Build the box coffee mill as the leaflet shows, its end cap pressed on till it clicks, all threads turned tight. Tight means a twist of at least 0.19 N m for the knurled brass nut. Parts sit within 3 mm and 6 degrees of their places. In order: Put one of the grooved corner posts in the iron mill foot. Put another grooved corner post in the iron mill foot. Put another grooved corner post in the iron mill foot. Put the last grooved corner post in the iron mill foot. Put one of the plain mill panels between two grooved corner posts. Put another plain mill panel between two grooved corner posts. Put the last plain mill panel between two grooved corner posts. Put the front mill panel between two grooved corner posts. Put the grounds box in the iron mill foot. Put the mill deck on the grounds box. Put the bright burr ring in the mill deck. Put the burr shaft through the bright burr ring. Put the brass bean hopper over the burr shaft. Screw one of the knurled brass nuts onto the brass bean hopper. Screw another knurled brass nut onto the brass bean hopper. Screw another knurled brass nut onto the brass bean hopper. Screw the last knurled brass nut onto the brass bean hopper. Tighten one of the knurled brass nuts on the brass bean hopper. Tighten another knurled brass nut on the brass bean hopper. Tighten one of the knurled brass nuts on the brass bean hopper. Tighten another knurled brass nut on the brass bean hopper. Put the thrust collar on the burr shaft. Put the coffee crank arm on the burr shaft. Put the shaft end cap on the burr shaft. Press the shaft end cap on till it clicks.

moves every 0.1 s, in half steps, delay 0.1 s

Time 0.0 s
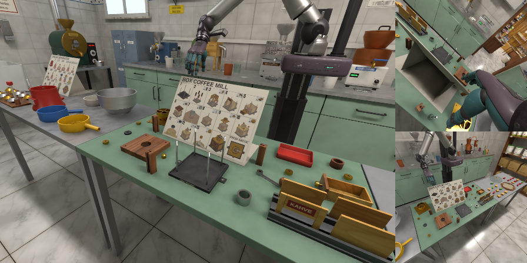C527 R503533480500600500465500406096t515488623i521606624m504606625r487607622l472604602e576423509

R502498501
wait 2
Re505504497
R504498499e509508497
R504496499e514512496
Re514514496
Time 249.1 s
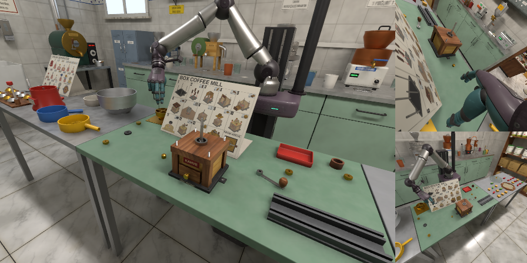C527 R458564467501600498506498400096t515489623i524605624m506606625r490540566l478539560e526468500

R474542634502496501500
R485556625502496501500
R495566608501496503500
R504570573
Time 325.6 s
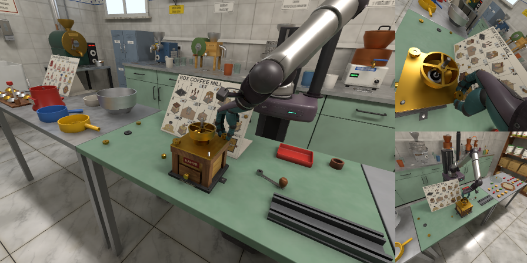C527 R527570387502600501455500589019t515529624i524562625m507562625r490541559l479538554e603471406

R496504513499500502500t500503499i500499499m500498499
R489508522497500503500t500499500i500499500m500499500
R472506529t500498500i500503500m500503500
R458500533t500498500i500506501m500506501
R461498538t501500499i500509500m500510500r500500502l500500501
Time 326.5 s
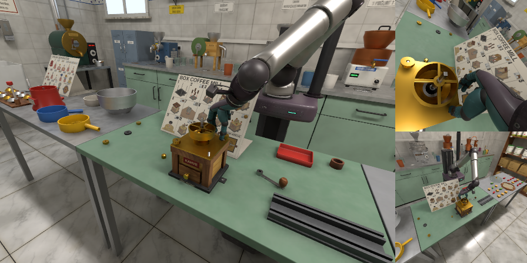C527 R521570394500600499456501590040t523516624i524571625m507571625r491541562l479538557e601470408

R531498516t490509499r500500502
R532498498t491502500r500500502
R528500486t495498501r500500502l500501501
R518500476t496496501
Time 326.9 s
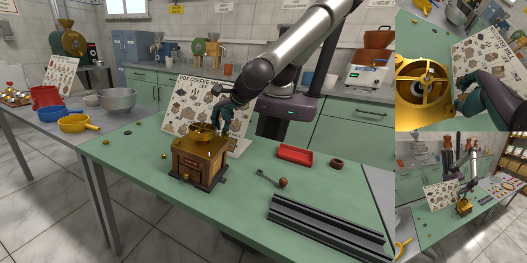C527 R526570396500600500455500589028t513528623i524571625m507571625r490541565l479538558e603468410

R507500473t499495501l500501501
R496500473t502495501
R485500476t504494501
R476498484t507495501
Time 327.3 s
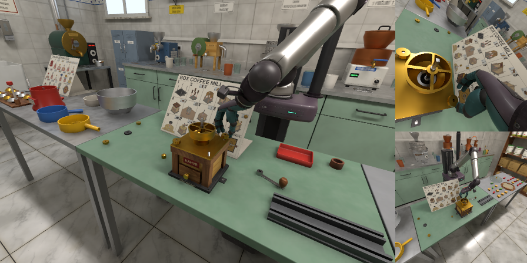C527 R527570391500600500455500589032t508524624i524571625m507571625r490541566l478539559e603470408

R469498492t508496501
R468498509t510500500
R471498520t508503500
R478498531t506506499
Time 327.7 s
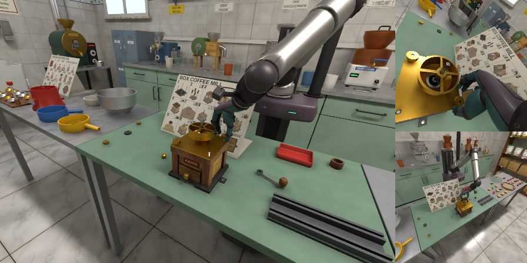C527 R523570389500600500454500589043t515514625i524571625m507571625r490541566l478539559e601471406

R487498536t503509499
R499498537t500511499
R511500533t496511499
R522500524
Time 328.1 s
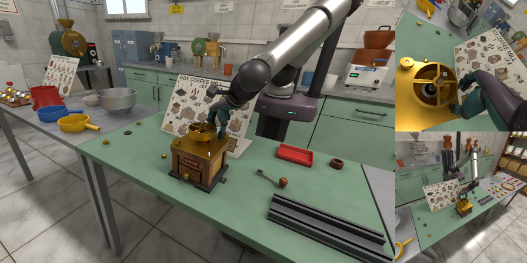C527 R521570394500600500455500589037t524519624i524571625m507571625r490541566l478539559e600469408

R529500514t492505500
R532500500t492500500
R529500488t491496501
R522500478t492492501
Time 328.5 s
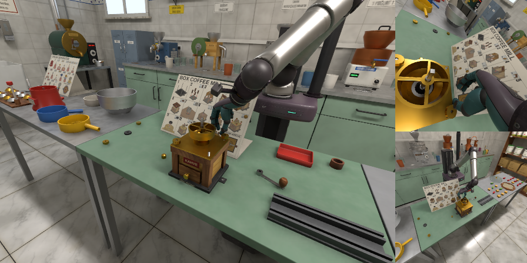C527 R525570396500600500455500589025t517531623i524571625m507571625r490541566l478539559e603468409

R511500472t495489502
R497500470t499489501
R485500474t502491501
R476500484t504494501
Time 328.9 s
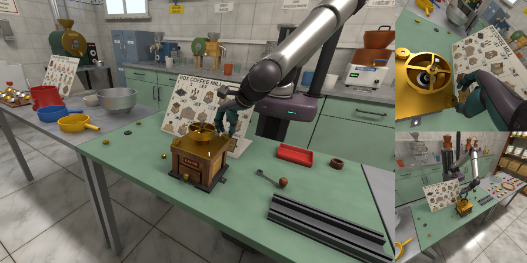C527 R527570391500600500454500589035t509521624i524571625m507571625r490541566l478539559e603470408

R472498495t506497501
R472498510t506500500
R475498519t505504500
R480500529t504507500
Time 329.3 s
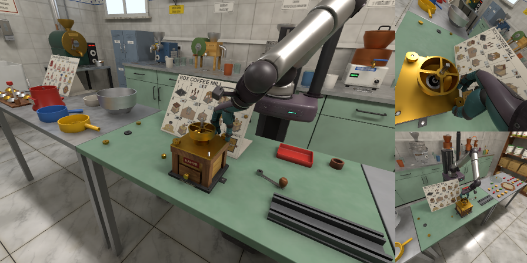C527 R523570390500600500454500589044t514512625i524571625m507571625r490541566l478539559e601471406

R487500534t502510499
R499500537t500513499
R510500535t496514499
R524498524t493511499
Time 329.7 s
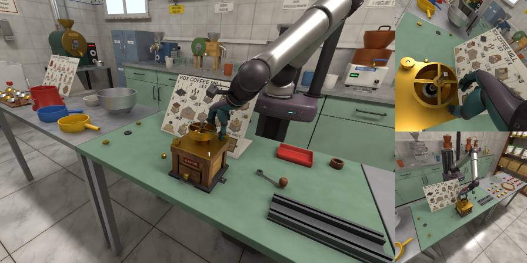C527 R521570394500600500455500589039t523517625i524571625m507571625r490541566l478539559e600469408

R533498515t491507499
R534500498t492502499
R529500488t495498500
R518500476t497496500
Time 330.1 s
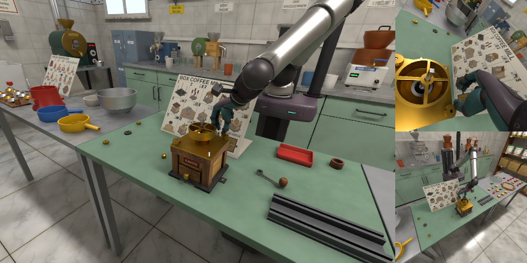C527 R526570396500600500455500589027t514529623i524571625m507571625r490541566l478539559e604468409

R509500471t499494501
R496500472t501493501
R487500475t503493501
R486500485t505494501
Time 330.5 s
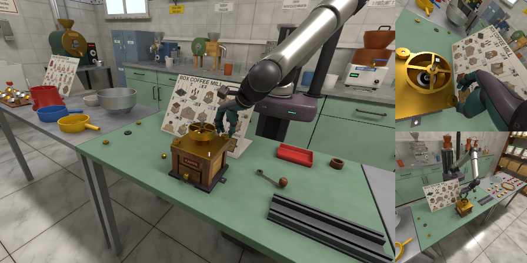C527 R527570391500600500454500589033t509524623i524571625m507571625r490541566l478539559e604470408

Rt507496501
R494498500t508499501
R497498503t506501501
Rt505503500
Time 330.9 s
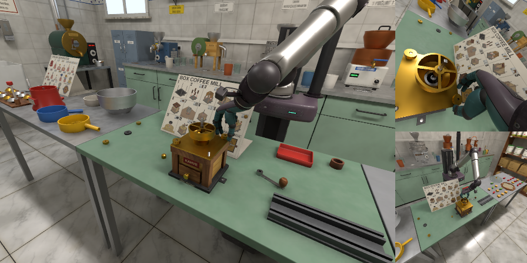C527 R526570389500600500454500589040t514517625i524571625m507571625r490541566l478539559e603470407

hold
Rt503505500
R492500504t502505500
R482500503t501506499
R474500509t501507499
